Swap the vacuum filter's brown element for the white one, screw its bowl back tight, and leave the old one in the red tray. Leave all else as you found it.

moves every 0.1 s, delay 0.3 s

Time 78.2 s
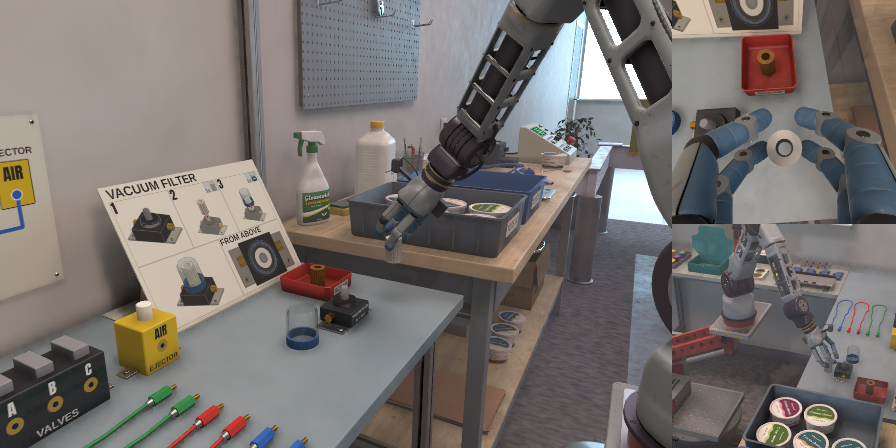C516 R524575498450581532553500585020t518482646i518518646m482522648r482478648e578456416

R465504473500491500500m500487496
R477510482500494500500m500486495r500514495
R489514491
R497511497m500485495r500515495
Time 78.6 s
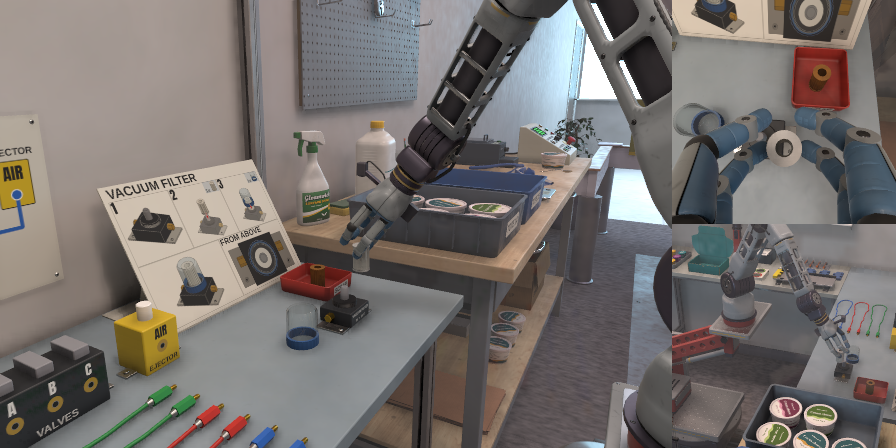C516 R507575484446581524541500591020t518482646i518518646m482522648r482478648e571455412

Rm500484494r500516494
hold
Rm500483494r500517494
hold
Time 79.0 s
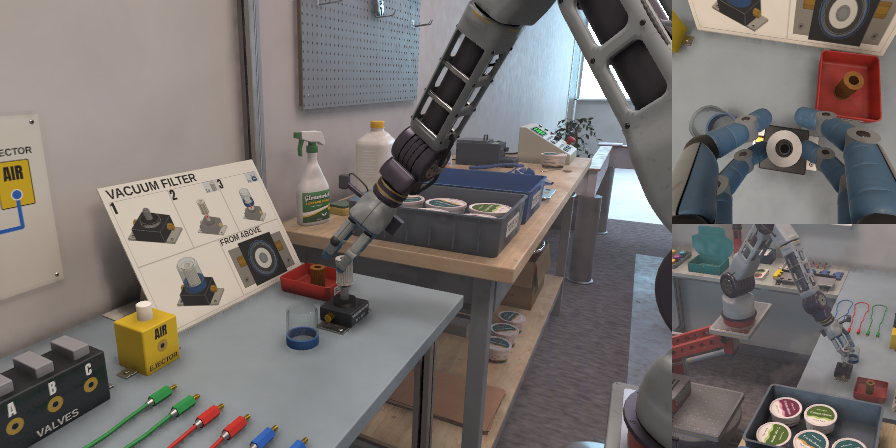C516 R500580479445581521536500593020t518482646i518518646m482522648r482478648e567457412

R500502500m500482493r500518493
R500504500m500481493r500519493
R500506500
R500505500500499500500m500480493r500520493
R500505500
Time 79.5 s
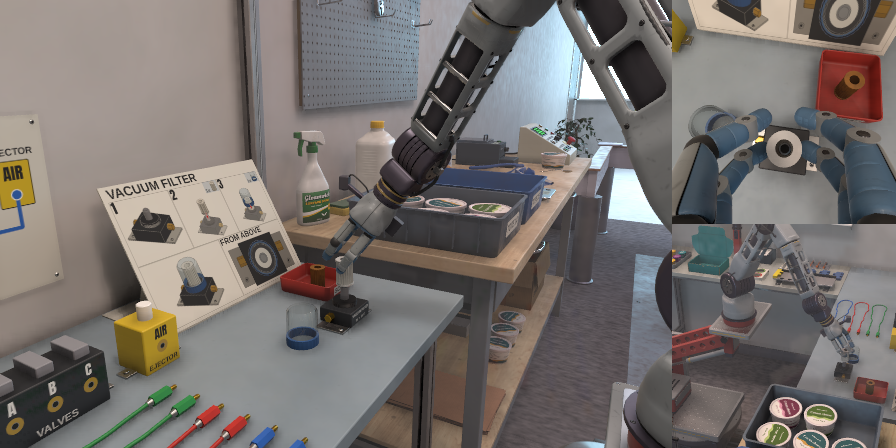C516 R500580479445581521536500593020t518482646i518518646m482521647r482478647e567457413

R500506500m500479492r500521492
R500506500r500522492
R500506500m500478492
R500506500m500477491r500523491
